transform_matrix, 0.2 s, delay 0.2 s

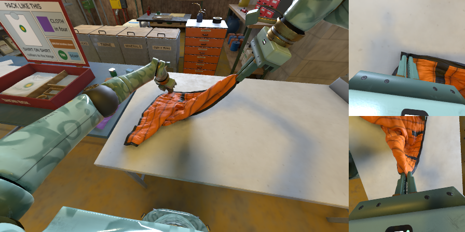R 561 -157 257, 17 29 -94, 98 -1 18, 4. L 757 116 18, 41 -20 -89, -42 -91 0, 4. Base. Head 8 50. Camera 185 11 467, 64 9 -77, 14 -99 0
right matrix: -0.045 0.984 0.174 0.561 0.956 -0.008 0.294 -0.157 0.291 0.179 -0.940 0.257; gripper: 0.004
left matrix: 0.805 -0.424 0.414 0.757 -0.375 -0.905 -0.199 0.116 0.459 0.005 -0.888 0.018; gripper: 0.004
base: 0.000 0.000 0.000
head: 0.140 0.874

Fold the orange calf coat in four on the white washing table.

right matrix: -0.074 0.984 0.163 0.562 0.960 0.026 0.278 -0.158 0.270 0.177 -0.946 0.257; gripper: 0.000
left matrix: 0.808 -0.421 0.412 0.755 -0.372 -0.907 -0.196 0.116 0.457 0.005 -0.890 0.019; gripper: 0.000
